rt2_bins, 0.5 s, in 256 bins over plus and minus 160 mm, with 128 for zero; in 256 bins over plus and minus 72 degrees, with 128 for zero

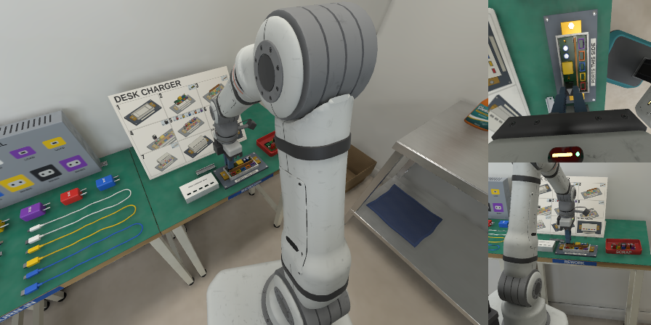R 490 114 851, 1 0 -100, -92 -39 -1, 13. Camera 2 137 1390, 66 -11 -74, -16 -99 0

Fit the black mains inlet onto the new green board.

0 128 128 127 128 128 128 190
